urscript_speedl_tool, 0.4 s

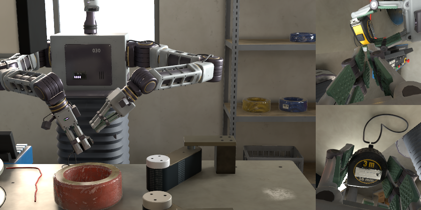R -275 477 1549, 37 90 21, -36 -7 93, 62. L -221 424 1606, -74 65 -19, -59 -75 -30, 8. Camera 576, 0 22 98, 100 1 0

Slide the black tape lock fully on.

speedl(in_tool([0.000, 0.000, 0.000, 0.00, 0.00, 0.00]), a=5) # right
rq_move(137) # right
speedl(in_tool([0.002, -0.019, 0.079, -0.31, -0.15, 0.04]), a=5) # left
rq_move(254) # left
